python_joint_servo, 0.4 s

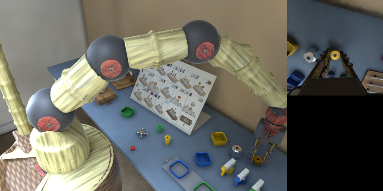R joints 30 49 23 59 -1 48 -43, 667 -374 42, -1 0 -100, 22 -98 0, 32. Torso joints 284. Base. Camera -94 -550 809, 52 62 -59, 76 -65 0
arm.servo_j([0.530, 0.862, 0.404, 1.030, -0.009, 0.843, -0.748])
arm.gripper.move(0.032)
torso.move(0.284)
base.move(0.000, 0.000, 0.000)

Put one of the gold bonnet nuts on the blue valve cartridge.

arm.servo_j([0.468, 0.656, 0.449, 1.202, -0.008, 0.833, -0.873])
arm.gripper.move(0.023)
